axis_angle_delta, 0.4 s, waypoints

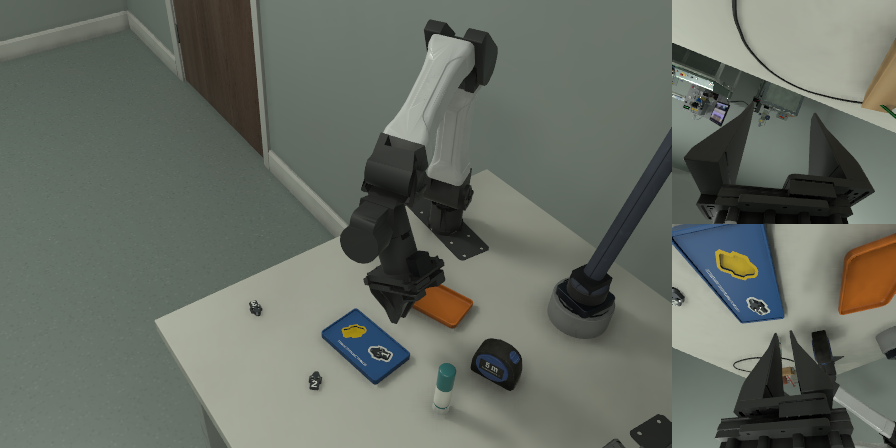R 303 -102 872, -7 46 -88, -96 -26 -5, 16. L 287 310 919, 79 -9 -61, -5 98 -21, 75. Camera 726 465 1685, -36 -65 -67, -88 48 0

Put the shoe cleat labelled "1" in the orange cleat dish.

right position: 1.0 0.2 -0.4; rotation: -0.12 0.20 0.97 7.4; gripper: 3.5
